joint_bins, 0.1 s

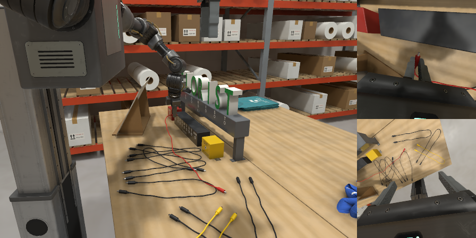R joints 152 7 -126 123 -34 39 -154, 379 -76 534, 0 0 -100, 0 -100 0, 110. L joints 66 76 -111 98 -55 -29 122, 315 619 109, -2 33 -95, 16 -93 -32, 11. Torso joints 919. Base. Camera 270 -728 530, 5 95 -32, 100 -5 -1

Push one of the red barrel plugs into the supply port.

128 128 128 128 128 128 128 255 125 133 129 117 135 133 114 0 128 128 128 128
